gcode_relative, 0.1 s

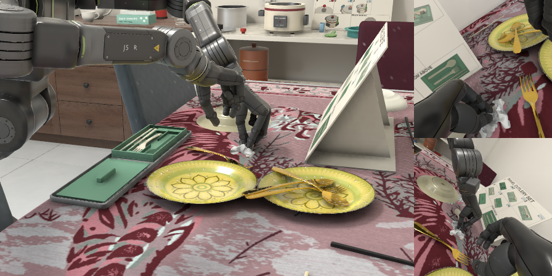R 475 -207 877, 17 18 -97, 66 71 25, 25, tips 15 27 124, 24 67 125, 6 67 125, -10 40 66, -21 39 59. L 538 -72 770, -10 -14 -99, -94 34 5, 0, tips 19 -40 125, 26 -51 126, 6 -42 123, -10 -42 56, -22 -42 51. Base. Camera 479 -1302 1197, -3 95 -32, 100 3 -1

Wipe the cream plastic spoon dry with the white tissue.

T1 G91 G1 X0.0 Y0.0 Z0.0 A0.0 B0.0 C0.0 S25.7
T2 G91 G1 X1.7 Y6.5 Z0.5
